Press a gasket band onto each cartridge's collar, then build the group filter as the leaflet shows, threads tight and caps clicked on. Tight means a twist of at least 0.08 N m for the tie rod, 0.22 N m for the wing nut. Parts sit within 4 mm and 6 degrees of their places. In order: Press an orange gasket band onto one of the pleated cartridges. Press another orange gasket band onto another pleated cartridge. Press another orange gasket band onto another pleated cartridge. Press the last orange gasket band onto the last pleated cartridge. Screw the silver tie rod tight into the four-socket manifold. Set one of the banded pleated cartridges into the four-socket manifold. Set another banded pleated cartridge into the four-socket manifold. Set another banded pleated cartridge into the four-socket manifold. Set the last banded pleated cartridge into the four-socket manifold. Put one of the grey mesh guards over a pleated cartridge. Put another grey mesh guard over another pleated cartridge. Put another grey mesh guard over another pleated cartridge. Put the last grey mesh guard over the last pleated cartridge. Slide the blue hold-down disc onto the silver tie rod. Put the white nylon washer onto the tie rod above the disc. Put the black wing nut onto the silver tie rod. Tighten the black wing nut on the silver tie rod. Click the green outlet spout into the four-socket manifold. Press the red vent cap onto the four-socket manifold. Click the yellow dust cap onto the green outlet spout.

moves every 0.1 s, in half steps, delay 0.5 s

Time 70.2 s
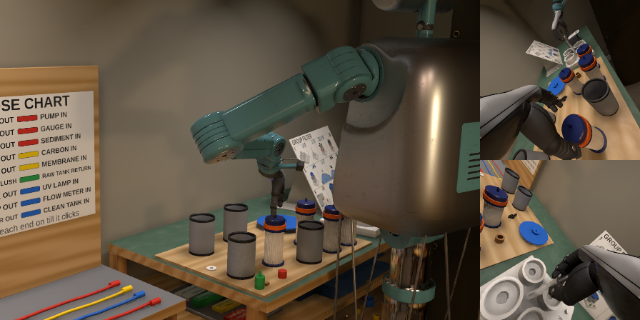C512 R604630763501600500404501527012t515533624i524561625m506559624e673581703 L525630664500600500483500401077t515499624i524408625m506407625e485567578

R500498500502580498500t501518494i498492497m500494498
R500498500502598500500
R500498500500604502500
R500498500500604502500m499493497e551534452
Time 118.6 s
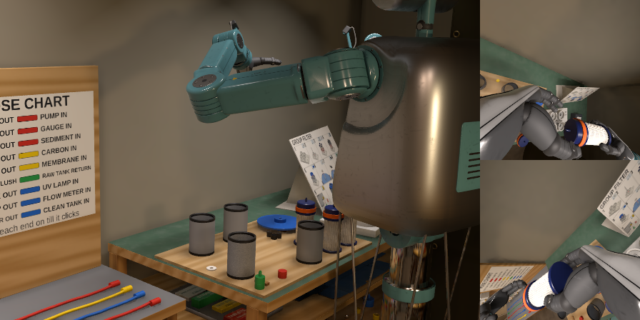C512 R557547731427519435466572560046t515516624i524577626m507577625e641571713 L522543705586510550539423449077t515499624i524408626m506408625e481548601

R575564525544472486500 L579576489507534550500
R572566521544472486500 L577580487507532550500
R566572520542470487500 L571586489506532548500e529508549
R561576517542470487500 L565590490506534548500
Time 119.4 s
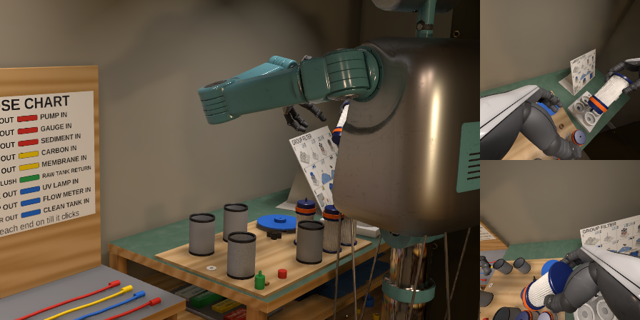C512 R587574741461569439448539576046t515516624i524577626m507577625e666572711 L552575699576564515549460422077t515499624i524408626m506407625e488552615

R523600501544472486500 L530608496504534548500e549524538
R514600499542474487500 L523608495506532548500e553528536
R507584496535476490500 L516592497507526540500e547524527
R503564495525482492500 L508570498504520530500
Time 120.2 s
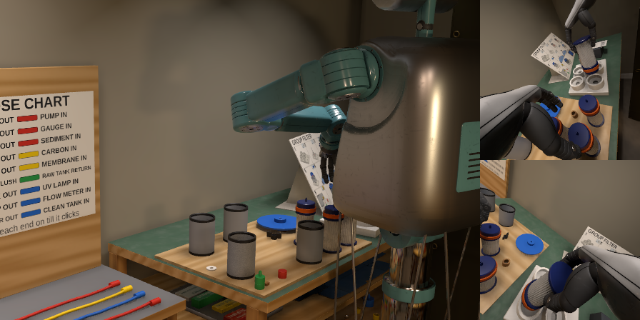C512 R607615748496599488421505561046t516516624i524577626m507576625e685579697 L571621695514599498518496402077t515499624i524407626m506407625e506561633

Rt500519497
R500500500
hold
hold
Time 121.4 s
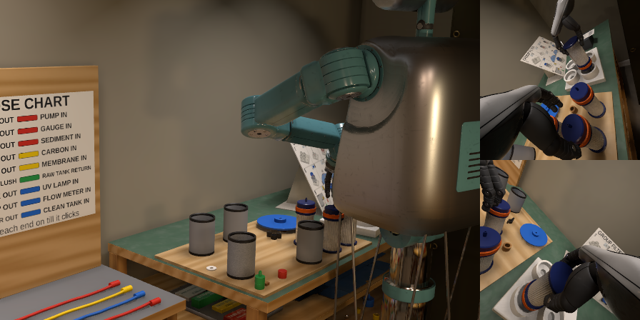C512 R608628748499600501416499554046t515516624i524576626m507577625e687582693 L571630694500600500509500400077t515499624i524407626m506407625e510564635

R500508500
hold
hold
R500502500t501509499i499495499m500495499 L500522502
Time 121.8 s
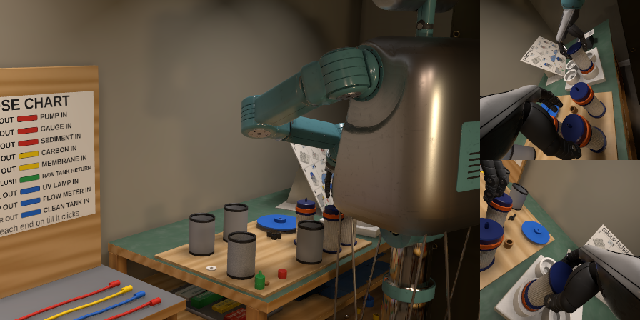C512 R608633747499600500416499554046t515516624i524576626m507577625e686584691 L571630694500600500509500400077t515499624i524407626m506407625e510564635

R500500500t499500500i500500501m500499500 L502544502
Rt500499500i500501500m500501500 L502564500
Rt500499500i500502500m500502500 L500568498e519532494
Rt500499500m500502500 L500564498
Rt500498500i500503500m500503500 L500552500
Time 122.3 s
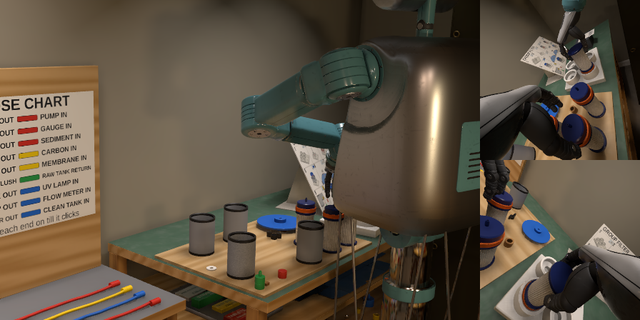C512 R608635748499600501416498554046t515516624i524576626m507576625e685584691 L571630694500600500509500400077t515499624i524407626m506407625e510564635

Rt500492500i500508500m500508500 L500530500
Rt500489500i500512500m500512500
Rt500491500
Lt500496500i500502500m500503500
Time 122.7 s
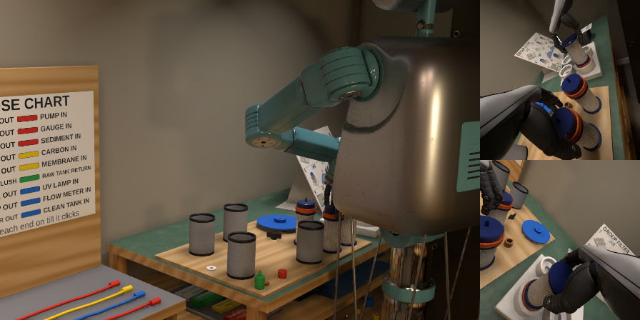C512 R608635748499600501416499554050t515513624i524578626m507578626e685584691 L571642694500600500509500400077t515499624i524407626m506407625e514569634

Lt500490500i500508500m500508500
Lt500487500i500511500m500512500
Lt500487500i500511500m500512500
Lt500490500i500511500m500511500
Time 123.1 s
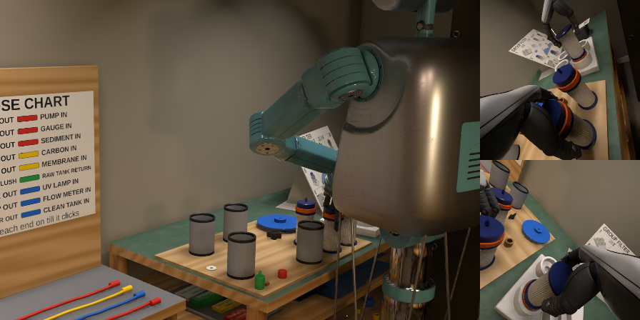C512 R608635748499600501416499554064t515507625i524586626m507586626e686584691 L571649694500600500509500400077t515499624i524407626m506407625e516573633

Lt500496500i500502500m500502500
Lt501491499i499502499m500502499
Lt501484497i499504499m500505498
R500496500 Lt501484497i499507499m500507498
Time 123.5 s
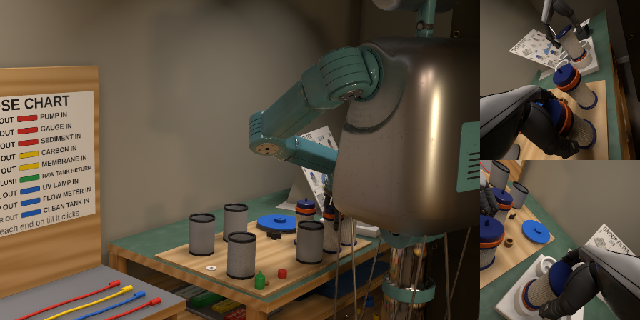C512 R608635748499600501416499554074t515502624i524591626m507591626e686584691 L571649694500600500509500400061t515491624i524415626m506415625e516573632

R500476500 Lt501483497i499510499m500511498
R500454500 Li499511499
R502446500 Lt500483497
R500452500
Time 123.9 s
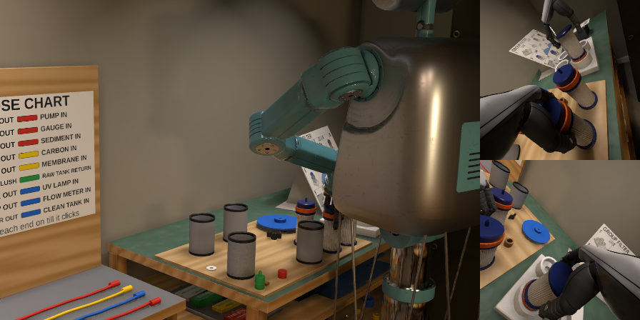C512 R608635748499600501416499554074t515502624i524591626m507591626e686584691 L571649694500600500509500400048t515484624i524421625m506421625e516573632

R500472500
R500490500
hold
hold
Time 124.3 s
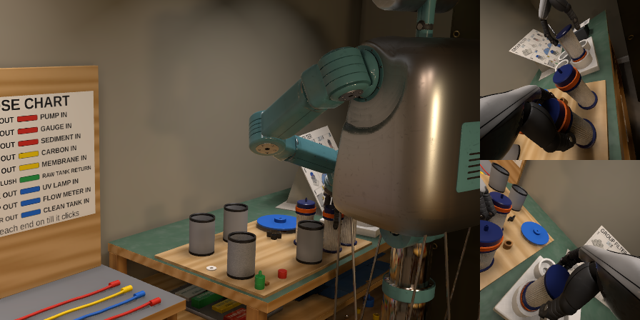C512 R608632748499600501416499554074t515502624i524591626m507591626e686583692 L571649694500600500509500400046t516482624i524421625m506421625e516573632

hold
hold
hold
L500476500500498498500
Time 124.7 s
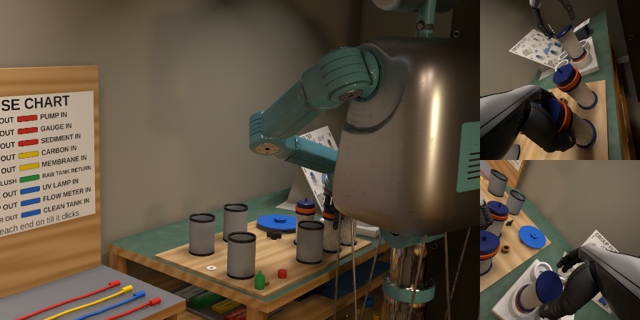C512 R608623747499600501416498554074t515502624i524591626m507591626e688581693 L571649694500600500509500400046t515483624i524422625m506422625e516573632

R500496500498502500500t500499500i500502500m500502500 L498448500498494492500
R498472502488508503500 L495418503497486478500e460464496
R497444503479514507500 L489402505494476464500e448460487
R493418504467522509500 L483392506493470459500e444462477
R488404503459526511500 L477392507494470456500e447468471
R482396500455528512500 L473394508494470456500e450468468
R472398496456528514500 L467396509494470456500e454470467
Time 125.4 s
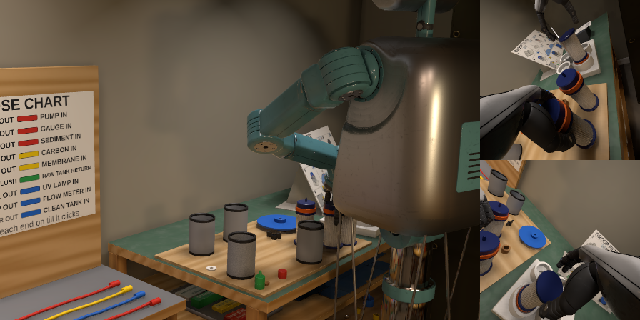C512 R608624747499600500416499554074t515502624i524591626m507591626e688581693 L571645694501600500510500400046t515483624i524422625m506422625e514571632

R464404494456528514500 L463398510494470456500e458472466
R457408491454528512500 L460402513494472456500e462474465
R450410488455528512500 L456404516494472456500e466474465
R444416486455528512500 L450406517494470456500
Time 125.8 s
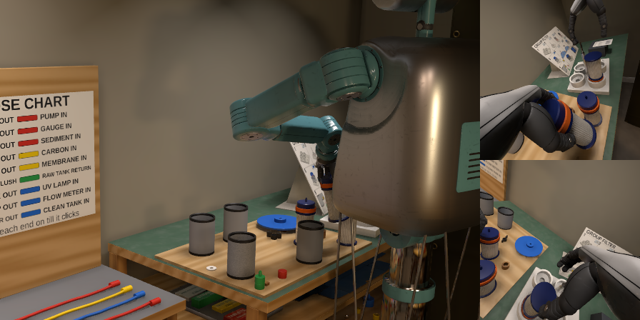C512 R606608747491597480424507565077t515501624i524593626m507593626e684577699 L569622695530595499528490404046t515483624i524422625m506422625e503564628

R437424483456528514500 L446408516494470456500
R432428480456530514500 L442412517494470456500
R430432479456530514500 L439414520494470456500
R427436477455528512500 L439416522494470456500
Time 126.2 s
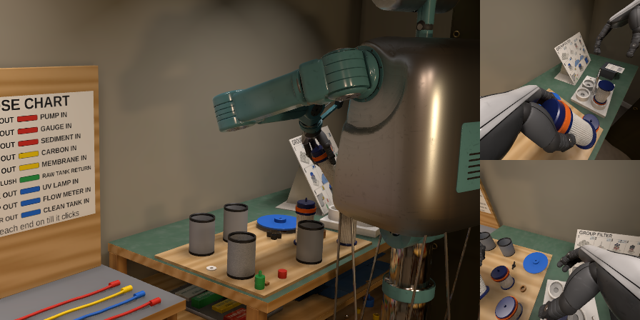C512 R600589745477587456436520574077t515501624i524593626m507593626e675573707 L564603697555584504541477412046t515483624i524422625m506422625e494558621

R425438475455528512500 L439416522494470456500
R423438476456528514500 L441416519494470456500e486480483
R423438474456530514500 L441416519494470456500
R425438474456530514500 L443414519495472458500
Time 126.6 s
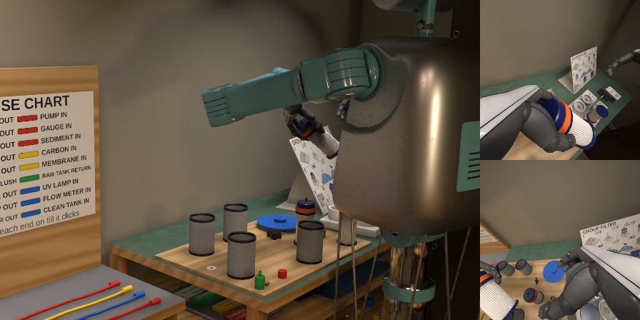C512 R585569741457564436450542576077t515501624i524593626m507593626e663570713 L553580702578560517549457424046t515483624i524422625m506422625e488554614

R425438474456528514500 L443416519495472458500
R429442475458528513500 L445420518495472458500
R442454478465522510500 L456436516497476466500
R458466485475516508500 L470454511497482476500
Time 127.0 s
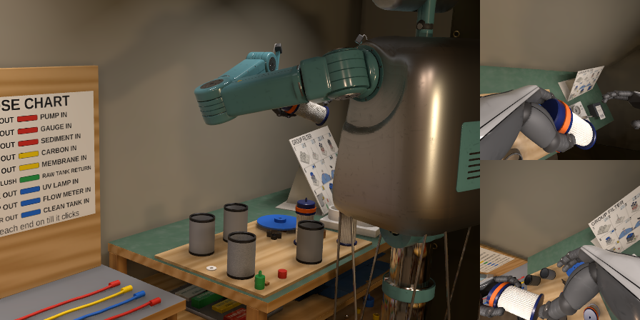C512 R569555736438537431460561568077t515501624i524593626m507593626e650569714 L540561707588534533548438438046t515482624i524422625m506422625e485551609

R478482493487508505500 L485476505
hold
L502500502502500500500
hold
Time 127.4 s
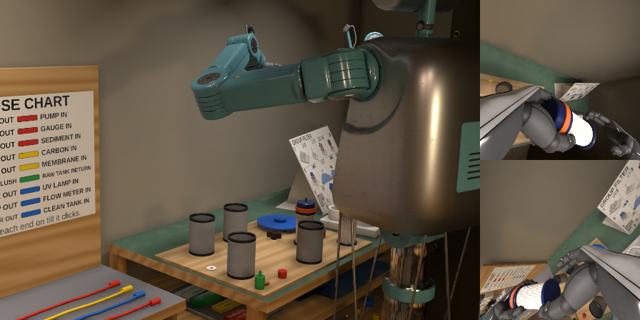C512 R553541731423510438466577554077t515501624i524593626m507593626e638569713 L528543711586509550538423449046t515482624i524422625m506422625e483547608

L500500500500500500500
hold
hold
hold
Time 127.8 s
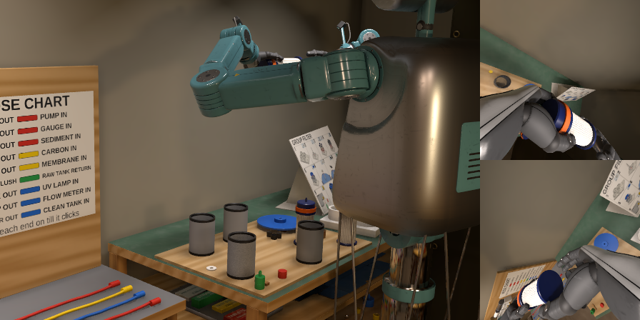C512 R547536729418500443467582547077t515501624i524593626m507593626e633569712 L524536713582501557533418453046t515482624i524422625m506422625e483546608

R482502485500502498500
R463502471
R454502467502502500500
R457502471
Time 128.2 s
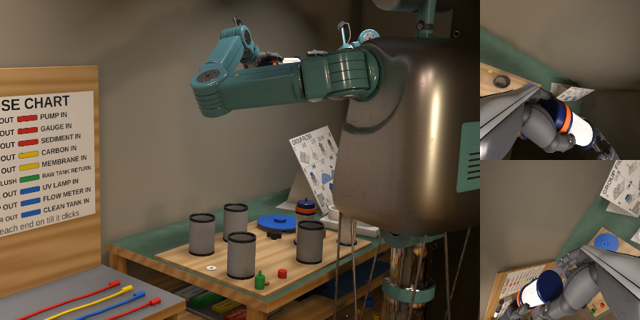C512 R547536729418500443467582547077t515501624i524593626m507593626e633569712 L524536713582500557533418453046t515482624i524422625m506422625e483546608

R474500483
L502500500
hold
Rt500503500i500499500m500497500
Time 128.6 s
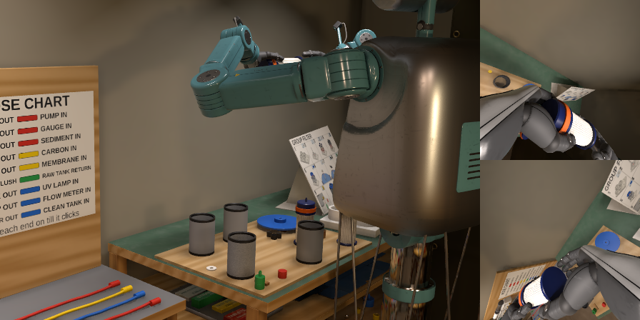C512 R543537726418500443468582547077t515501624i524593626m507593626e631569712 L524536713582500557533418453046t515482624i524422625m506422625e483546608

Rt500508500i500493500m500492500
Rt500512500i500490500m500488500
Rt500511500i500490500m500488500
Rt500511500i500490500m500489500
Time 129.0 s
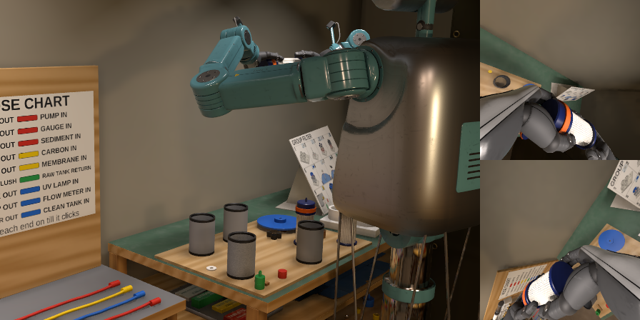C512 R537537722417501444468582548077t515501624i524593626m507593626e628569710 L524536713582500557533418453046t515482624i524422625m506422625e483546608

Rt500503500i500491500m500495500
Rt500497500i500495500m500499500
Rt500502499i499499499m500497499
Rt501511499i499497499m500494498
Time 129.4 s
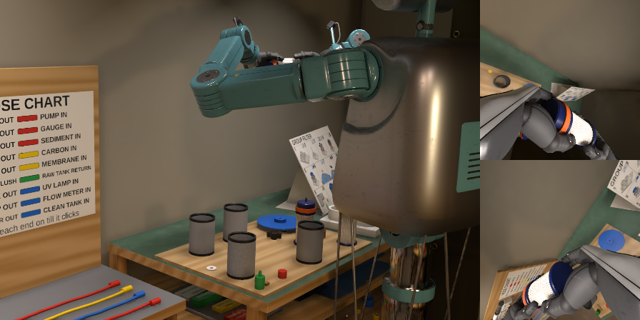C512 R537537722417501444468582548060t515510624i524585626m507584626e628569710 L524537713582500557533418453046t515482624i524422625m506422625e483546608

Rt501518498i499493499m499491498
Rt501518498i499491499m499491498
Rt501518497i499489498m500488497
hold
hold
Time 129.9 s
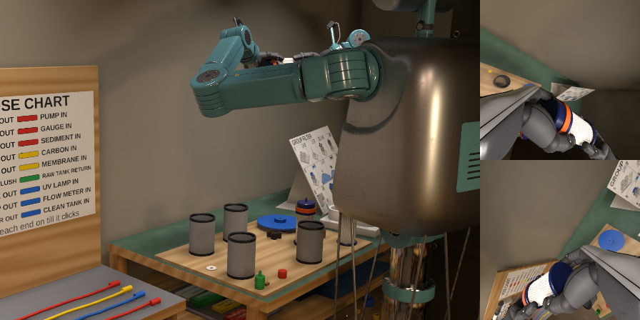C512 R537537722417501444468582548050t515512625i524577626m507578626e628569710 L524536713582500557533418453046t515483624i524422625m506422625e483546608

Ri499490499 Lt501491499i500505500m500505499
Lt501500500i500501500m500501500
Lt500501500i500499500m500499500
Lt500501500i500498500m500498500
Lt500501500i500497500m500498500
Lt500502500i500497500m500497500
Lt500509500i500492500m500492500
Lt500514500i500488500m500488500
Li500491500
hold
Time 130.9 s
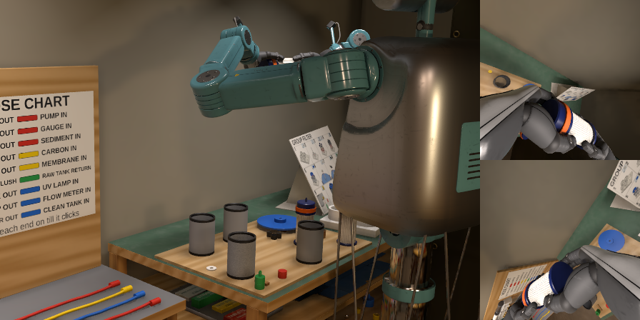C512 R537537722417501444468582548046t515515624i524576625m507576625e628569710 L524536713582500557533418453050t515485624i524420626m506420625e483546608

hold
hold
hold
hold
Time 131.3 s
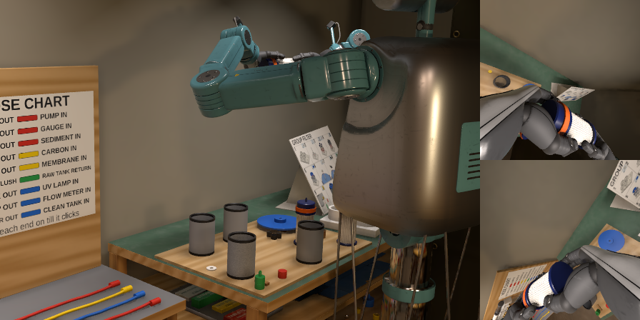C512 R537537722417501444468582548046t515515624i524576626m507576625e628569710 L524536713582500557533418453065t515492624i524412626m506412626e483546608

R519500514 L481500486
R541504530502498500500 L461502472
R557518545513492493500 L458508468500502502500
R563536556528484486500 L474518473502506508500
R565548564541476483500 L505540487503516522500
R563558564549472479500 L536562498504526536500
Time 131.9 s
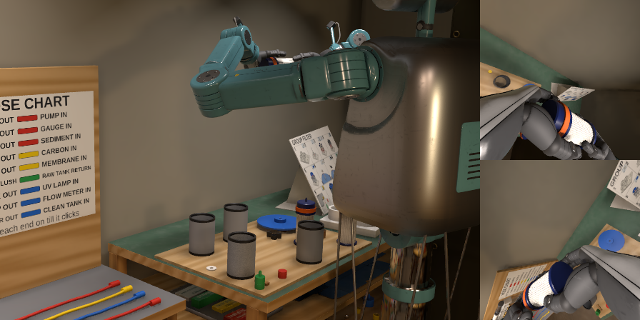C512 R537537722417501444468582548046t515515624i524576626m507576625e628569710 L524536713582500557533418453077t515499624i524408626m506407625e483546608

R561562562550470477500 L559578506504532548500e509506525
R561562562552470476500 L565584506506536554500e511504530
R560562560552470476500 L565586506508538556500e514506534
R560562559552470476500 L565590506508538554500
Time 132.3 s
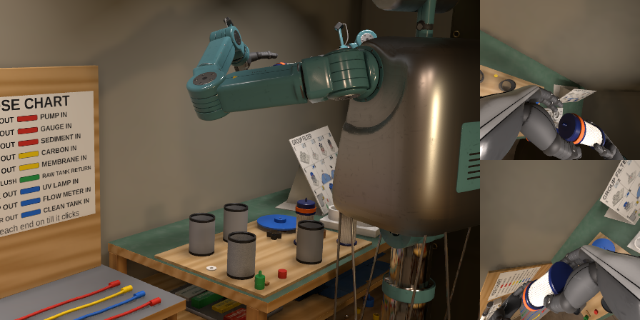C512 R546540729419507441469580552046t515515624i524576626m507576625e635568714 L518538708583501556534419452077t515499624i524408626m506407625e481547601

R560562559550470477500 L562592505508538554500
R560564559550470477500 L558596504506536556500
R560564559553470478500 L552598503506536556500
R559564557553470478500 L548600504508536556500
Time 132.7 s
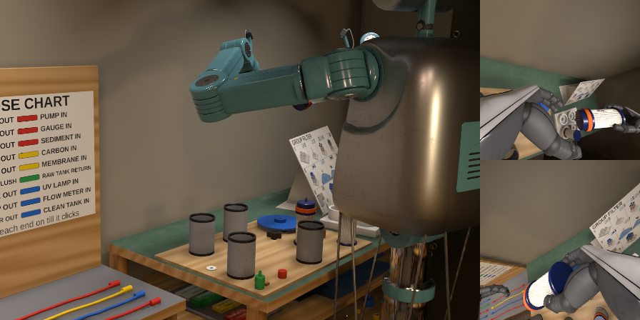C512 R562555744438544435467561572046t515515624i524576626m507576625e644562718 L527554707588528538546434441077t515499624i524408626m506407625e483549605

R559566553552470476500 L544604503508538554500e529514539
R558570551552470476500 L539606502506538554500e531514540
R553578546550470477500 L531608501506536556500e535520539
R548586541549472479500 L527610502508536556500e536524535
